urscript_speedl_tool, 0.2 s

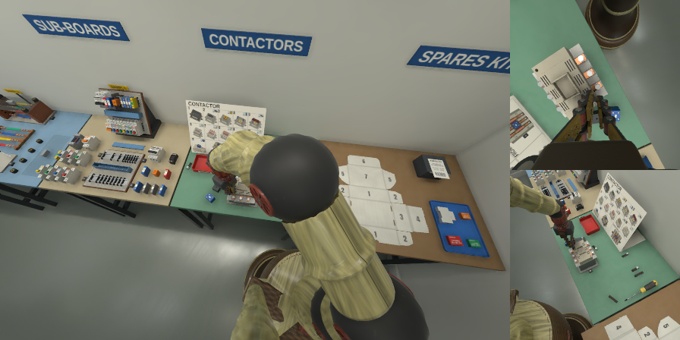R -115 802 322, 0 100 0, -59 0 -81, 8. Camera 933, 0 88 47, 100 0 0

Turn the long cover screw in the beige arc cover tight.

speedl(in_tool([0.000, 0.000, 0.000, -0.03, -0.02, 0.01]), a=5)
rq_move(226)
